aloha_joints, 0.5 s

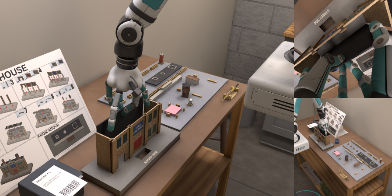R joints -29 35 113 -1 27 31, 502 243 146, 8 3 -100, 100 -2 8, 1, tips 0 -7 146, 89 -29 145, 5 7 147, -6 7 147, -89 -29 145. Torso joints 865. Base. Camera -16 952 690, 45 -74 -49, -84 -54 4
[-0.506, 0.607, 1.973, -0.021, 0.477, 0.542, 0.01, 0.000, -0.007, 0.146, 0.089, -0.029, 0.145, 0.005, 0.007, 0.147, -0.006, 0.007, 0.147, -0.089, -0.029, 0.145, 0.865, 0.000, 0.000, 0.000]

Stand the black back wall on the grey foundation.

[-0.515, 0.633, 1.959, -0.036, 0.472, 0.562, 0.03, -0.001, 0.012, 0.133, 0.089, -0.030, 0.145, -0.009, -0.010, 0.132, 0.004, -0.004, 0.138, -0.089, -0.029, 0.145, 0.865, 0.000, 0.000, 0.000]
